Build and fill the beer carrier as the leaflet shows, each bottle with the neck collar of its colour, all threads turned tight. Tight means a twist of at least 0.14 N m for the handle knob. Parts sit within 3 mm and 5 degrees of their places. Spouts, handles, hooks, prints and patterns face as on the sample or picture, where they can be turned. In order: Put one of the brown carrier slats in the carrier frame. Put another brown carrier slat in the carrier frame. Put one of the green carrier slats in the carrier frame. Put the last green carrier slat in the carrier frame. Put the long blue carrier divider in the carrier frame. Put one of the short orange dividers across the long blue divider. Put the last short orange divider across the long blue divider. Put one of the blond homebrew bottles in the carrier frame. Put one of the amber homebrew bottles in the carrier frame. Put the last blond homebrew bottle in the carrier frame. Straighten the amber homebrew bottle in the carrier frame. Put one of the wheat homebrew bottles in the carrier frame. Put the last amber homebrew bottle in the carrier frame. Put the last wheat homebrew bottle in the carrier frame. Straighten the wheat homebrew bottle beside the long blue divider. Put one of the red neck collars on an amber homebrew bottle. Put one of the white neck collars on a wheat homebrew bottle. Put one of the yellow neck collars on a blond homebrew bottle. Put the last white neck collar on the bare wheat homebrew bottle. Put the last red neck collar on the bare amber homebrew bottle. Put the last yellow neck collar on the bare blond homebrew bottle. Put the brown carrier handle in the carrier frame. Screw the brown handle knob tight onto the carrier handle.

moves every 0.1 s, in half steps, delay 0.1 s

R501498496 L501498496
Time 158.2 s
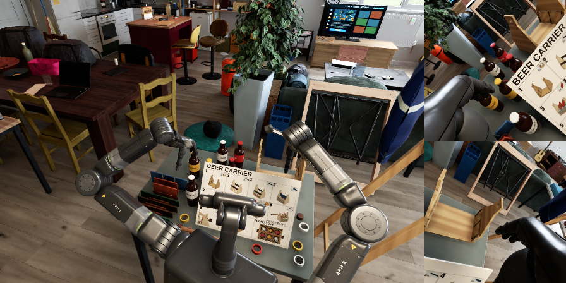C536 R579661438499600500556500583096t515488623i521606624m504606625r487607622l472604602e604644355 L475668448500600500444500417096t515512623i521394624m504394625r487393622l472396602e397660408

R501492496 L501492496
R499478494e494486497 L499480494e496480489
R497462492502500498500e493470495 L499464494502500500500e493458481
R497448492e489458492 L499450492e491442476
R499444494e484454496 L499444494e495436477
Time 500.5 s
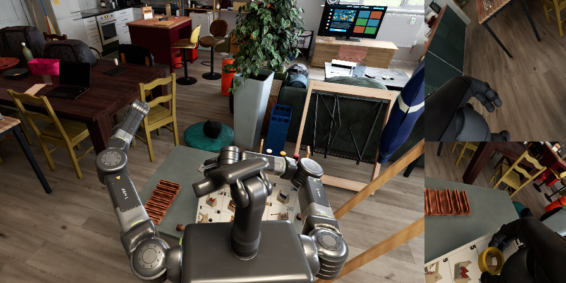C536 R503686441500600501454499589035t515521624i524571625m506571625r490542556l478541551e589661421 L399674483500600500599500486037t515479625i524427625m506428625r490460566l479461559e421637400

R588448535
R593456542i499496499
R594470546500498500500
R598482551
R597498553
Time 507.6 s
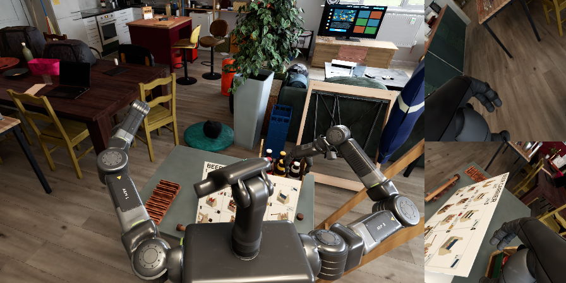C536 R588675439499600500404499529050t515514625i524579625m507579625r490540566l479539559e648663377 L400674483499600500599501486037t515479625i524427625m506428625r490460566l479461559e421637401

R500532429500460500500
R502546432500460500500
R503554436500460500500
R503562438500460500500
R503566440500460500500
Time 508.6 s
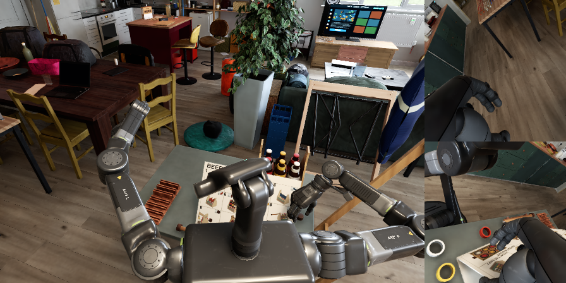C536 R589704407499600500407500463050t515514625i524579625m507579625r490540566l479539559e656662357 L400674483499600500599501486037t515479625i524427625m506428625r490460566l479461559e421637401

R504588428
R506588432
R505588440
R502576456
R502558474
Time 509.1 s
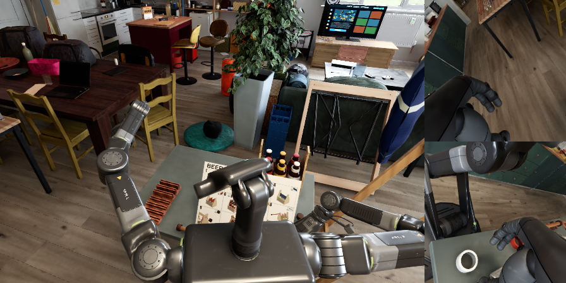C536 R590730388500600500410500457050t515514625i524579625m507579625r490540566l479539559e657656347 L400674483499600500599501486037t515479625i524427625m506428625r490460566l479461559e421637401

R501534490
R499514496
R498502500
hold
hold
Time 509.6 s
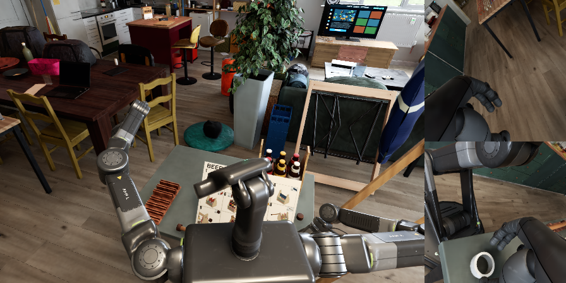C536 R591739385499600500410500457050t515514625i524579625m507579625r490540566l479539559e657657347 L400674483499600500599501486037t515479625i524427625m506428625r490460566l479461559e421637401

hold
hold
R500498500
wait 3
R498514500500498498500
R498532500
R498538498
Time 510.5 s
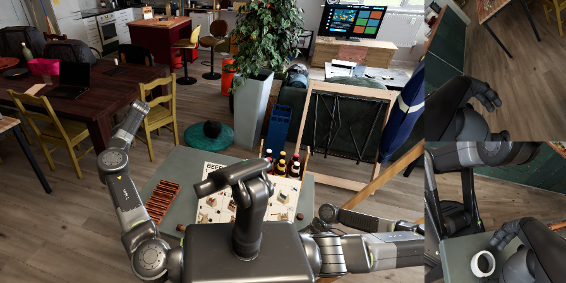C536 R591741385500600500410500456050t515514625i524579625m507579625r490540566l479539559e657658348 L400674483499600500599501486037t515479625i524427625m506428625r490460566l479461559e421637401

R500530498
R500516498
hold
hold
Rt500503500i500497500m500498501
Rt500505500i500495500m500496501
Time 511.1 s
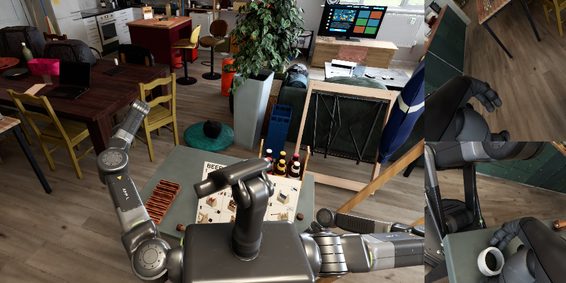C536 R591746385500600500410500456050t515514625i524579625m507579625r490540566l479539559e657662350 L400674483499600500599501486037t515479625i524427625m506428625r490460566l479461559e421637401

Rt500505500m500495500
Rt500505500i500495500m500494500
Rt500505500i500495500m500494500
Ri500495500m500495500
Rt500500499i500495500m500499500
Rt500504499i499499500m500498499
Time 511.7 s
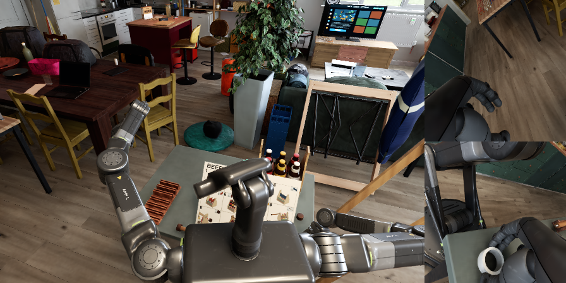C536 R591746385500600500410500456037t515520625i524572626m507572626r490540566l479539559e657662350 L400674483499600500599501486037t515479625i524427625m506428625r490460566l479461559e421637401

Rt500510498i499497499m500496498r500500498l500500499
Rt501515498i499496499m499494498r500500497l500500497
Rt501515497i499494498
Rm500493498r500500497
R498496498r500500497l501501498
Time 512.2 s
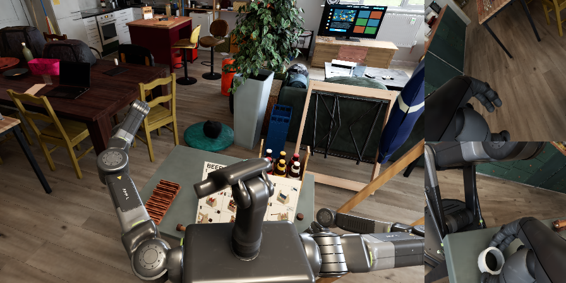C536 R591746385500600500410500456035t515521624i524571625m506572625r490540563l479539557e657662350 L400674483499600500599501486037t515479625i524427625m506428625r490460566l479461559e421637401

R498484498l501501498
R500468500500502500500r500500497l501501498
R509458509500512500500l500500498
R521456523500524500500r500501497l500500498
R534460541500532500500
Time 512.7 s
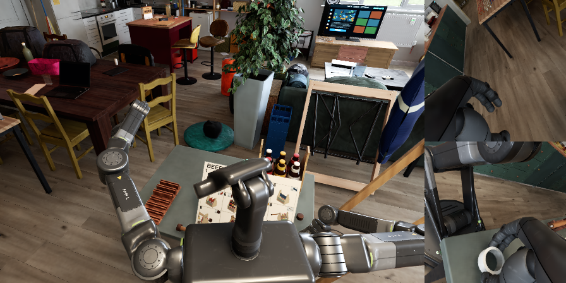C536 R591742385500600500410500457035t515521624i524571625m507572625r490540560l479540554e657658348 L400674483499600500599501486037t515479625i524427625m506428625r490460566l479461559e421637401

R546462559500536500500r500501498l500501498
R550466570500538500500
R549466578500540500500
R541466581500540500500r500501499l500501499
R530464585500540500500
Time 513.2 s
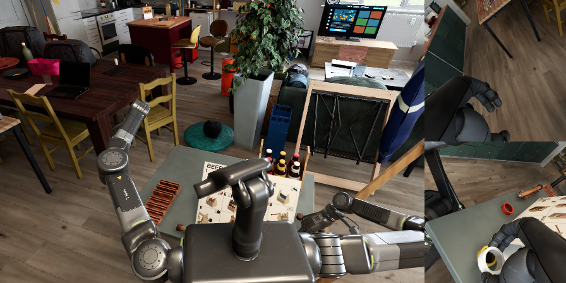C536 R603732401500600500400500491035t515521624i524571625m507572625r490541557l478541552e657652345 L400674483499600500599501486037t515479625i524427625m506428625r490460566l479461559e421637401

R518462587500538500500
R505460588502538498500
R493460588502540498500
R483458588502540500500
R473456589500540500500e488536555
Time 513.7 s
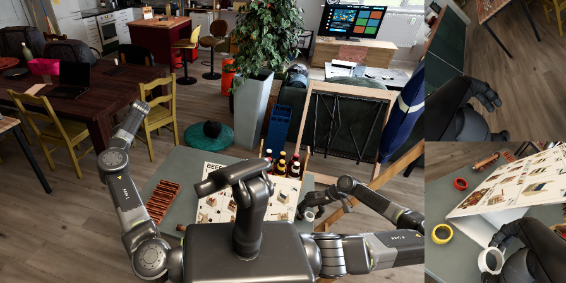C536 R607722425500600500404500526035t515521624i524571625m507572625r490542556l478542551e657659351 L400674483499600500599501486037t515479625i524427625m506428625r490460566l479461559e421637401

R467454590500538498500
R461452589502540498500
R457456585502540500500
R455452586502540500500
R455452584500540500500
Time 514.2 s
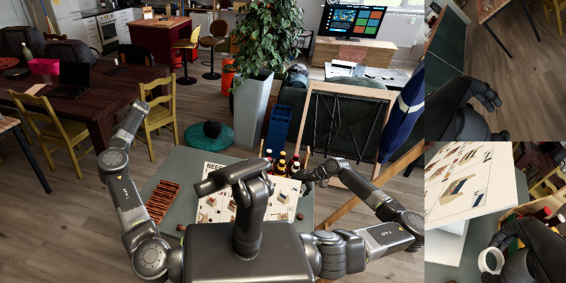C536 R599711449500600500419500559035t515521624i524571625m507572625r490542556l478542551e652668367 L400674483499600500599501486037t515479625i524427625m506428625r490460566l479461559e421637401

R456454582500540500500
R455456584502540500500
R459458587502540498500
R461462589502540498500
R464470594500540500500e434486577
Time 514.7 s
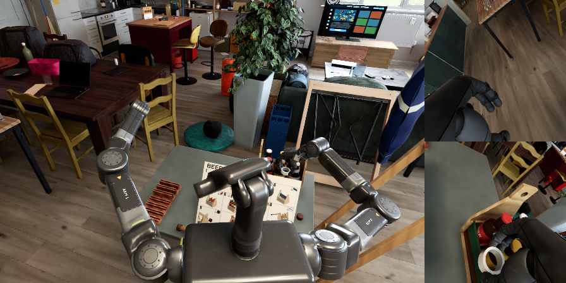C536 R588699472500600500445500584035t515521624i524571625m507572625r490542556l478542551e640671388 L400674483499600500599501486037t515479625i524427625m506428625r490460566l479461559e421637401

R467478598500538500500e426480576
R469484605502540498500
R473494601502540498500
R479502588502538500500t500513497r499501499
R486506569502534500500
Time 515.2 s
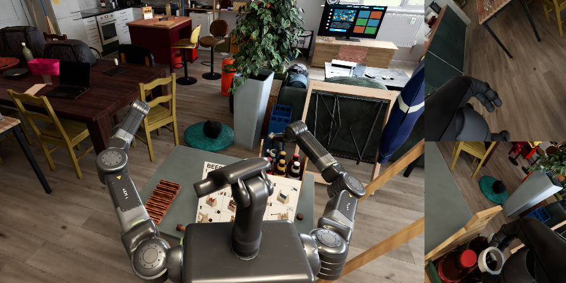C536 R579694499500600499478501598035t515521624i524571625m507572625r490542556l478542551e620667408 L400674483499600500599501486037t515479625i524427625m506428625r490460566l479461559e420637400

R493510546502526498500
R499512524502518498500
R501510510502510500500
hold
hold
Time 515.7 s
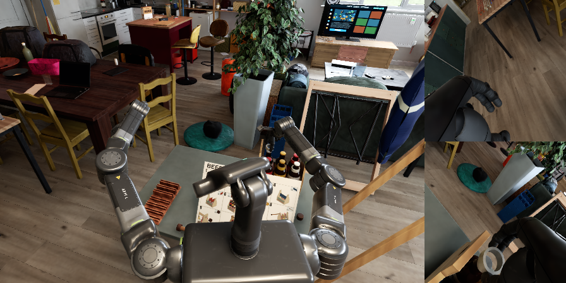C536 R577697511500600500499500600035t515521624i524571625m507572625r489543556l478542551e607665415 L399674483499600500599501486037t515479625i524427625m506428625r490460566l479461559e420637400

hold
hold
hold
R503498496
hold
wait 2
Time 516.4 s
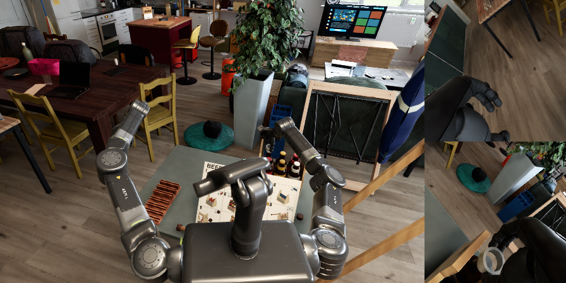C536 R577697511499600500499500600035t515521624i524571625m507572625r489543556l478542551e608665415 L399674483499600500599501486037t515479625i524427625m506428625r490460566l479461559e420637400

R501508496498500500500
R501516496496500499500
R499520496
R500520498
R500524498
R501528496
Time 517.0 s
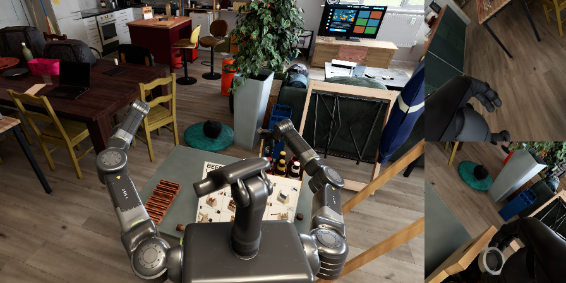C536 R577701510500600499499501600035t515521624i524571625m507572625r489543556l478542551e607667415 L399674483499600500599501486037t515479625i524427625m506428625r490460566l479461559e420637400

R501530496
R500528498
R502524498
R500516498
hold
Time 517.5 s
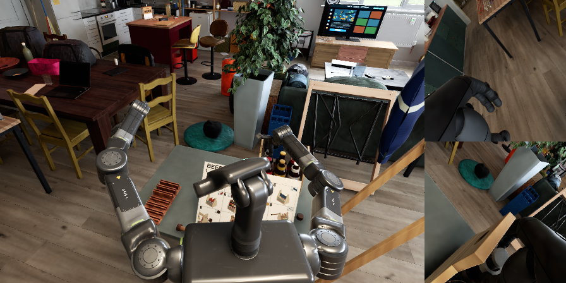C536 R577709510500600498499502600035t515521624i524571625m507572625r489543556l478542551e607671414 L399674483499600500599501486037t515479625i524427625m506428625r490460566l479461559e420637400

hold
hold
hold
Rt501510499i500495500m499495499
Rt500503500i500498500m500498500
Rt500499500i500501500m500501500
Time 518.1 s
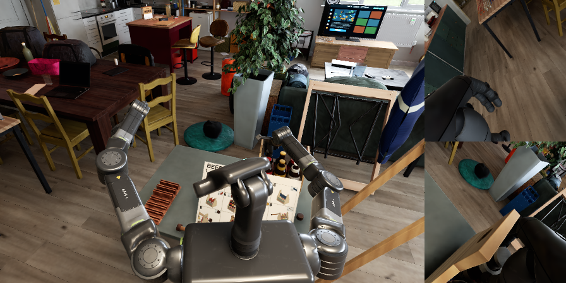C536 R577710510500600499499501600035t515521624i524571625m506572625r489543556l478542551e607671414 L399674483499600500599501486037t515479625i524427625m506428625r490460566l479461559e420637400

Rt500499500
Rt500499500i500502500m500502500
Rt500498500i500503500m500503500
Rt500495500i500506500m500506500r500499501l500499501
Rr500499502l500500503
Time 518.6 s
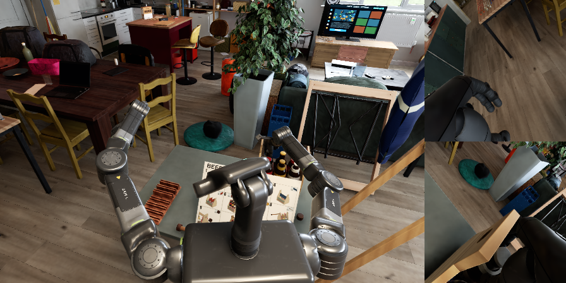C536 R577710510500600499499501600041t515519624i524574625m506575625r489543556l478542551e607671414 L399674483499600500599501486037t515479625i524427625m506428625r490460566l479461559e420637400

Ri500504500r500498506l500499504
Rr500499504l501498506
R500496498l501498503
R500480498r501498503l501499502
R501456496r501498503l500500502
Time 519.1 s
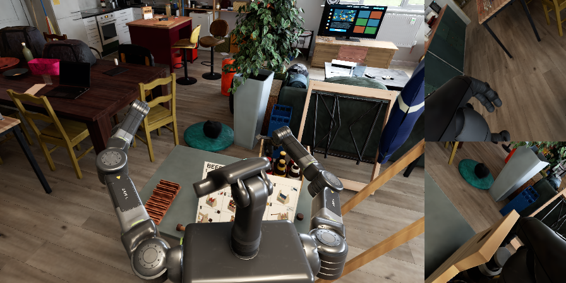C536 R577710510500600498499502600050t515514624i524579625m506579625r490541561l478540557e607671414 L399674483499600500599501486037t515479625i524427625m506428625r490460566l479461559e420637400

R501428496e499460508
R503408496r500500502l500500502
R502400498r499501502l501499501
R500406498l501499501
R500424498r500501501
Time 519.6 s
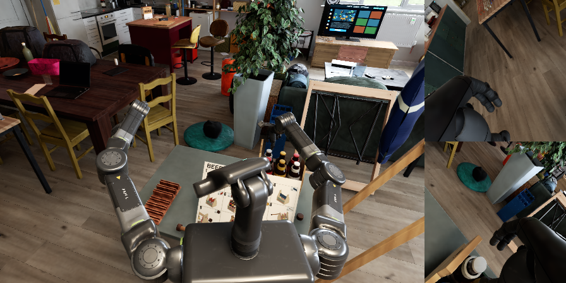C536 R577692510500600499499501600050t515514624i524579625m506579625r490539565l478540559e607662416 L399674483499600500599501486037t515479625i524427625m506428625r490460566l479461559e420637400

R500446498r500501501
R501474496
hold
R503498496
R502498498
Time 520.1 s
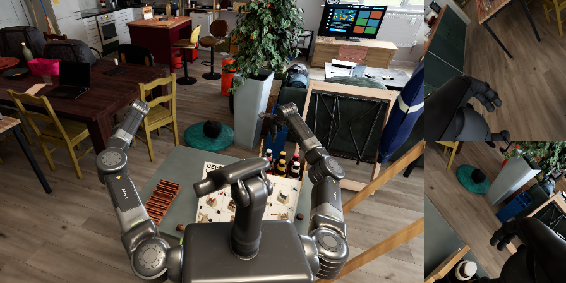C536 R577680510500600499499501600050t515514624i524579625m506579625r490540566l479539560e605656417 L399674483499600500599501486037t515479625i524427625m506428625r490460566l479461559e420637400

hold
B500501499
B501507491
B504518476
B507531459
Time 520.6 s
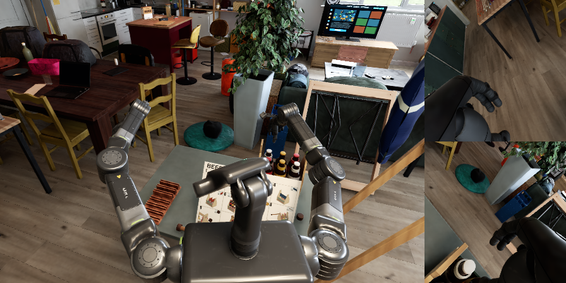C536 R579680509499600499501501600050t515514624i524579625m506579625r490540566l479539560e604656416 L401674485499600500599501484037t515479625i524427625m506428625r490460566l479461559e420637401

B510543445
B512550436
B513554432
B513553432
B512548437
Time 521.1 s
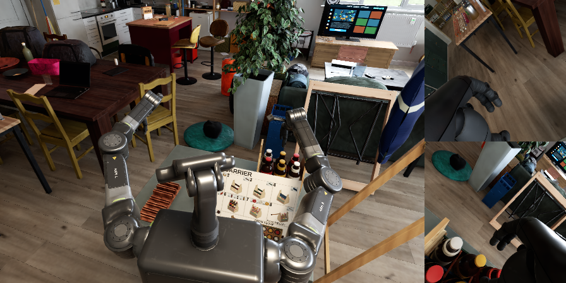C536 R590680499500600499523501597050t515514624i524579625m506579625r490540566l479539560e596656403 L411675514500600500593500463037t515479625i524427625m506428625r490460566l479461559e414637425

B511541446
B508531459
R503498494500500500500 B504518476
hold
hold
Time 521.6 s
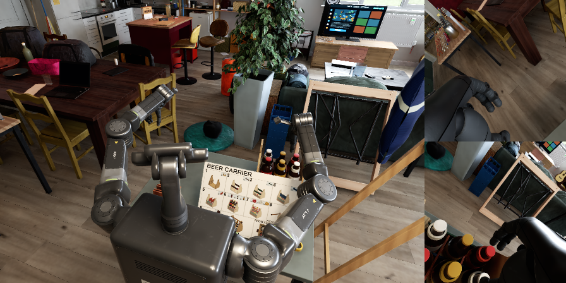C536 R598680490500600498537502593050t515514624i524579625m506579625r490540566l479539560e589656392 L424675533500600500586500449037t515479625i524427625m506428625r490460566l479461559e412637447

R505498493
hold
hold
hold
hold
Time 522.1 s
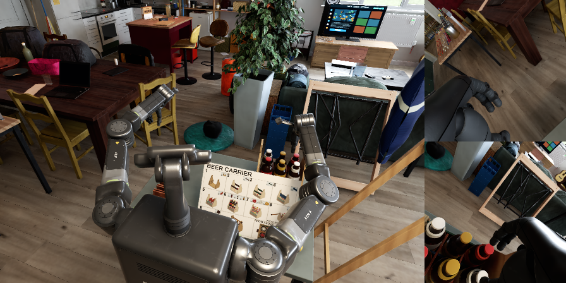C536 R599680489499600499537502593050t515514624i524579625m506579625r490540566l479539560e589656392 L424674532499600500586501449037t515479625i524427625m506428625r490460566l479461559e412637447

hold
hold
hold
R493496481500498500500
R481494461500494500500
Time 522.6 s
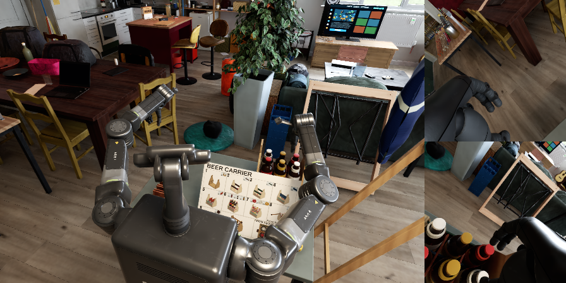C536 R599680489499600499537501593050t515514624i524579625m506579625r490540566l479539560e589656392 L424674532499600500586501449037t515479625i524427625m506428625r490460566l479461559e412637447

R473490437500484500500
R467488422500472500500
R464488416500464502500
R464488416500462502500
R460486411500462502500e540510437
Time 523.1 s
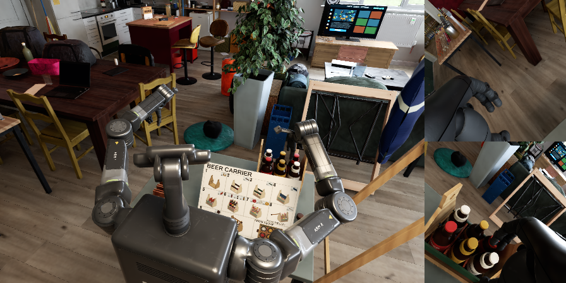C536 R590678472500600499517501599050t515514624i524579625m506579625r490540566l479539560e599661380 L424674532499600500586501449037t515479625i524427625m506428625r490460566l479461559e412637447

R459484409500462502500e535504438
R459482409500460502500
R460484411500460500500
R460486413500462500500
R458492413498462502500
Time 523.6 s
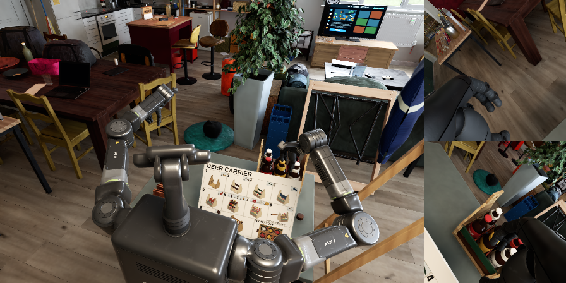C536 R580674449501600500482500598050t515514624i524579625m506579625r490540566l479539560e608663363 L424674532499600500586501449037t515479625i524427625m506428625r490460566l479461559e412637447

R462502418498462502500
R463512424500460502500
R464526430500460502500
R465540434500460502500
R468550441500462502500
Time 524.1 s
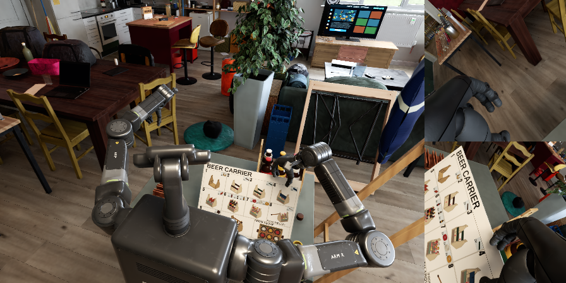C536 R570678429501600500450500587050t515514624i524579625m506579625r490540566l479539560e612666349 L424674532499600500586501449037t515479625i524427625m506428625r490460566l479461559e412637447

R469558447500462502500
R471568449500462500500e502510458
R471576451500464500500e502508456
R469584451500468500500
R468588453500474502500
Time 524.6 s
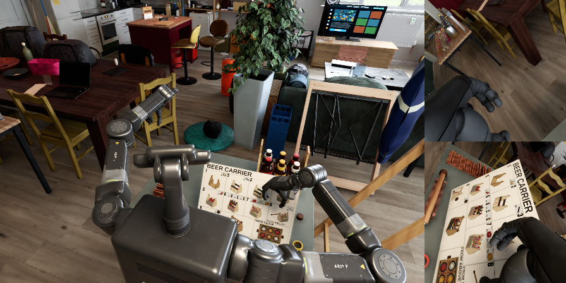C536 R562696416500600501424500565050t515514624i524579625m506579625r490540566l479539560e614669336 L424674532499600500586501449037t515479625i524427625m506428625r490460566l479461559e412637447

R469594451500482500500
R469590451500492500500
R467590449500496500500
R467590451
R472588457
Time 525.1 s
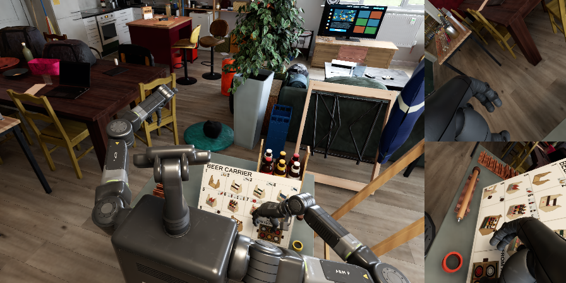C536 R554721403500600500417500556050t515514624i524579625m506579625r490540566l479539560e613672325 L424674532499600500586501449037t515479625i524427625m506428625r490460566l479461559e412637447

R477582466
R485566478
R492546489
R499522496
hold
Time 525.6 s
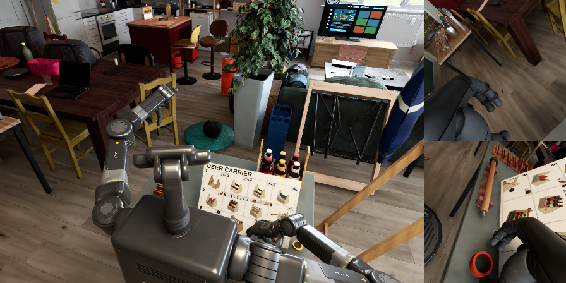C536 R550738397500600500417500556050t515514624i524579625m506579625r490540566l479539560e612675322 L424674532499600500586501449037t515479625i524427625m506428625r490460566l479461559e413637447

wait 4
R498498500
hold
R498498500
hold
hold
R498516498
R498532498
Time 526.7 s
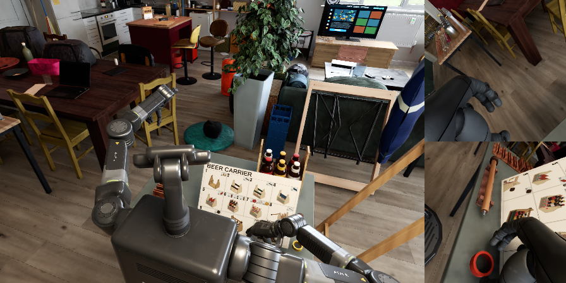C536 R550739397500600500417500556050t515514624i524579625m506579625r490540566l479539560e612676322 L424674532499600500586501449037t515479625i524427625m506428625r490460566l479461559e413637447

R498536498
R498530498
R498518500500500500500
hold
hold
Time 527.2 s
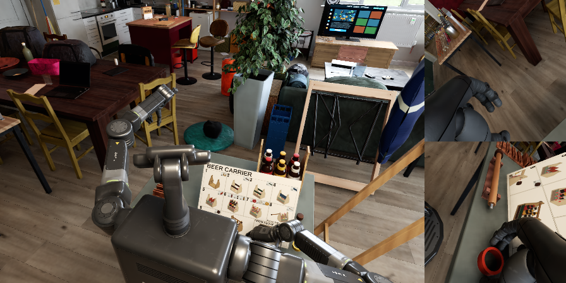C536 R549746398500600500417500556050t515514624i524579625m506579625r490540566l479539560e611679323 L424674532499600500586501449037t515479625i524427625m506428625r490460566l479461559e413637447

hold
Rt500505500i500495500m500495500
hold
Rt500505500i500495500m500495500
Rt500504500i500495500m500495500
Rt500504500i500495500m500495500
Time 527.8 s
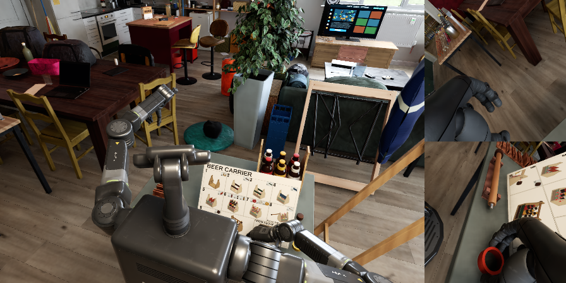C536 R549746398500600500417500556040t515519624i524574625m506574625r490540566l479539560e611679323 L424674532499600500586501449037t515479625i524427625m506428625r490460566l479461559e413637447

Rt500504500i500495500m500495500
Rt500502500i500499500m500499500
Rt501507499i499498500m500498499r500500499l500500499
Rt501513497i499496499m500496498r500500497l500500497
Rt501514497i499495499m500494498l501500497
Rt501514497i499492498m500492498r500500497
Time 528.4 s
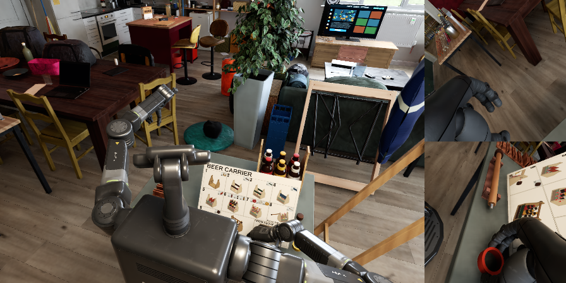C536 R549746398500600500417500556036t515521625i524571626m506572625r490540565l479539559e611679323 L424674532499600500586501449037t515479625i524427625m506428625r490460566l479461559e413637447

Rr500500497l501501497
R498490498
R498478498r500500497
R500456500500502500500r500500497l500500498
R501434504500506500500
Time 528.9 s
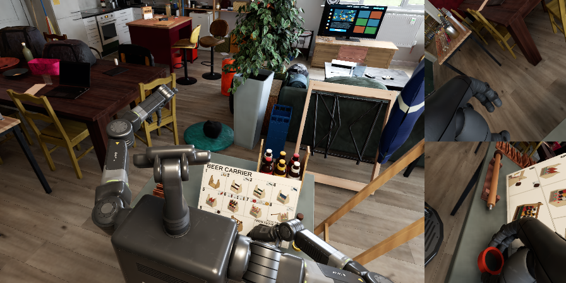C536 R549745397500600500417500556035t515521624i524571625m506571625r490540561l479540555e611679322 L424674532499600500586501449037t515479625i524427625m506428625r490460566l479461559e413637447

R504416515500514500500r500501497l500500498
R506406529500522500500
R508402542500526500500
R509400548500528500500r500501499l500501499e505490533
R509404550500526500500e504494543
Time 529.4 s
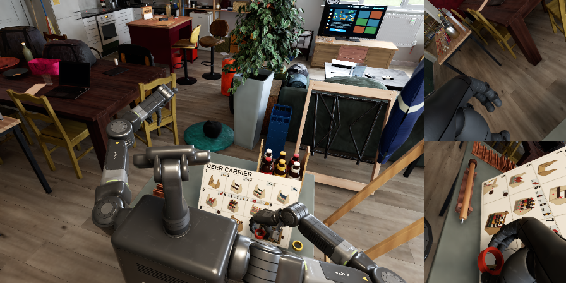C536 R551723403500600500426500568035t515521624i524571625m506571625r490541557l479540552e613673324 L424674531499600500586501449037t515479625i524427625m506428625r490460566l479461559e413637447

R511404552500526500500
R511406550500526500500r499501499l500501499
R511406550500528500500
R511404550500528500500
R510406554500528500500
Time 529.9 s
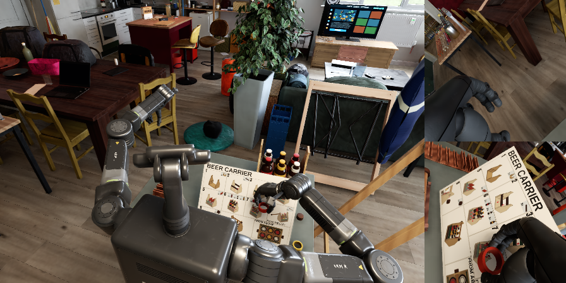C536 R554698417500600500445500584035t515521624i524571625m506571625r490542556l478542551e613672338 L424674532499600500586501449037t515479625i524427625m506428625r490460566l479461559e413637447

R513412561500530500500
R516422571500532500500
R517438579500534498500
R519456590502536498500
R521480594502538498500e474480569
